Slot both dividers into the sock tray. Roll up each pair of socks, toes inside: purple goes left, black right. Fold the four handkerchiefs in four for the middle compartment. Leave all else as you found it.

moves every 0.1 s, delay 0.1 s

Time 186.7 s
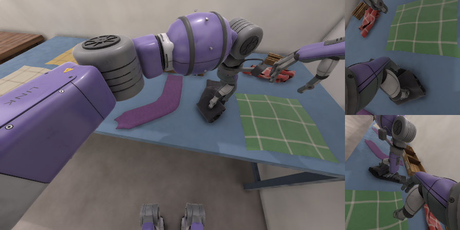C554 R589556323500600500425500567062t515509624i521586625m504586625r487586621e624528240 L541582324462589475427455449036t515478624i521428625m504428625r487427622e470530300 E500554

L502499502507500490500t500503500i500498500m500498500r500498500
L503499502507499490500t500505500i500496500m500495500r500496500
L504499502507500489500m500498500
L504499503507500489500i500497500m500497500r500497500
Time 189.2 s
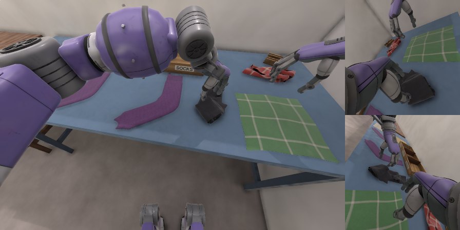C554 R589556323500600500425500567062t515509624i521586625m504586625r487586621e624528240 L532569325500600500415500447051t515487624i521420625m504420625r487420622e438531301 E500554

L488493498500501500500
L488492498500501500500e489493498
L488492499
L488493499499502501500
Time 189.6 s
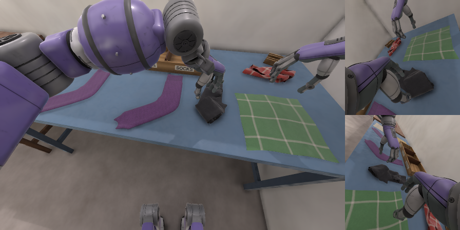C554 R589556323500600500425500567062t515509624i521586625m504586625r487586621e624528240 L527566324500600500414500448051t515487624i521420625m504420625r487420622e433529301 E500554

L488493499
L488493498500502500500
L488493498
L488493499500501500500
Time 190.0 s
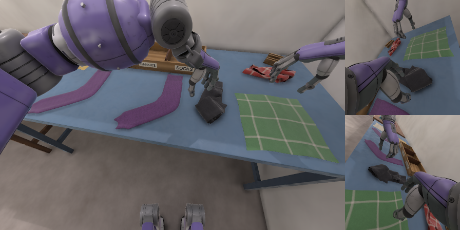C554 R589556323500600500425500567062t515509624i521586625m504586625r487586621e624528240 L522563324500600500413500451051t515487624i521420625m504420625r487420622e429528300 E500554

L488493499500501500500
L489493498500501500500
L490494499500501500500
L492495499
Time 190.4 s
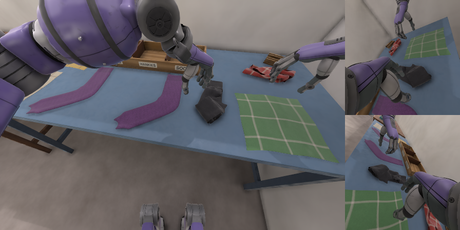C554 R589556323500600500425500567062t515509624i521586625m504586625r487586621e624528240 L517560323500600500412500452051t515487624i521420625m504420625r487420622e423527298 E500554

L494497499
hold
hold
hold
L507503501499501501500
